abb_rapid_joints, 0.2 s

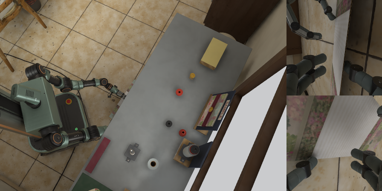R joints 34 -3 22 52 -44 -88, 599 -67 44, 34 60 -73, 46 57 68, 56, tips 0 -37 146, 12 36 147, -12 36 147. L joints 14 -4 53 61 -42 -88, 579 58 76, 54 -63 -56, -36 43 -83, 26, tips 0 22 145, 12 -21 147, -12 -21 147. Torso joints 115. Base. Camera 530 -566 2189, 10 26 -96, 94 -33 1
T_ROB_R: MoveAbsJ [34.4,-2.8,21.5,52.5,-44.5,-87.7], vmax, fine, tool0;
T_ROB_R: g_MoveTo 56.2;
T_ROB_R: Set_thumb [0.0,-37.4,145.6];
T_ROB_R: Set_index [11.5,36.0,146.8];
T_ROB_R: Set_middle [-11.5,35.9,146.9];
T_ROB_L: MoveAbsJ [13.8,-3.5,52.9,60.5,-42.2,-88.2], vmax, fine, tool0;
T_ROB_L: g_MoveTo 25.9;
T_ROB_L: Set_thumb [0.0,22.0,145.5];
T_ROB_L: Set_index [11.5,-20.8,146.7];
T_ROB_L: Set_middle [-11.5,-21.1,146.6];
Set_torso [115.4];
Set_base [0.0,0.0,0.0];

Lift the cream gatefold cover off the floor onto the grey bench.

T_ROB_R: MoveAbsJ [34.3,-2.8,21.6,52.8,-44.4,-87.8], vmax, fine, tool0;
T_ROB_R: g_MoveTo 58.8;
T_ROB_R: Set_thumb [0.0,-39.7,146.4];
T_ROB_R: Set_index [11.5,36.1,146.8];
T_ROB_R: Set_middle [-11.5,36.2,146.9];
T_ROB_L: MoveAbsJ [13.7,-3.5,52.9,60.5,-42.2,-88.1], vmax, fine, tool0;
T_ROB_L: g_MoveTo 18.9;
T_ROB_L: Set_thumb [0.0,18.0,145.4];
T_ROB_L: Set_index [11.5,-16.3,146.7];
T_ROB_L: Set_middle [-11.5,-17.1,146.7];
Set_base [0.0,-0.1,0.0];
